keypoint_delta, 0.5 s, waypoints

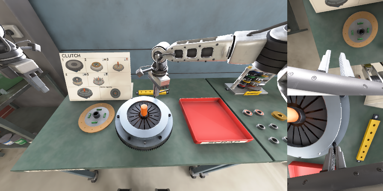R 65 347 364, 0 100 0, -41 -1 91, 5. L -419 257 298, 0 100 0, 94 0 -34, 24. Base. Head 0 45. Camera 490, 0 71 71, 100 0 0

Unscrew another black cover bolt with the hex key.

R498503502504500506497500490 L500500500 B500500500
